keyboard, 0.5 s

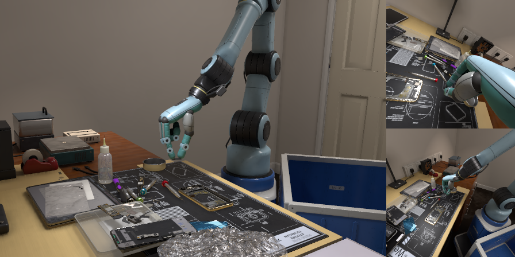R -43 279 980, 0 99 -12, -96 -4 -28, 0, tips 18 43 148, 19 66 150, 8 53 79, -12 50 70, -26 48 64. Camera 361, 0 21 98, 100 -2 0

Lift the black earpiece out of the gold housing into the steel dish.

> a45 f5 w65 e14
